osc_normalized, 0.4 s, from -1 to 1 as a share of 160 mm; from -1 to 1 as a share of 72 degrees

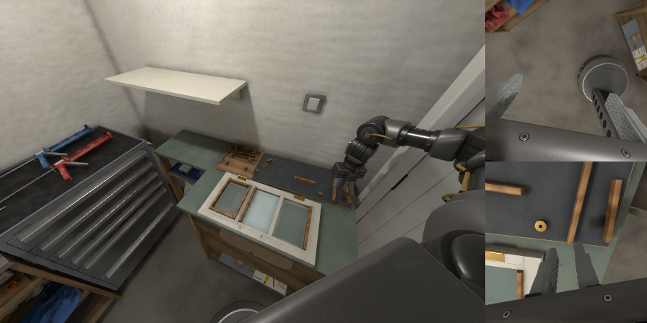R 400 -594 111, 0 1 -100, -39 -92 -1, 22. L 374 510 357, 0 0 -100, 0 -100 0, 110. Base. Head -21 43. Camera 128 -30 681, 68 -26 -68, -36 -93 0

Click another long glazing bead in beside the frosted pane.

[0.064, -0.155, 0.035, 0.000, 0.005, -0.281, 0.60, 0.000, 0.000, 0.000, 0.000, 0.000, 0.000, -1.00, 0.000, 0.000, 0.000, 0.000, 0.000]
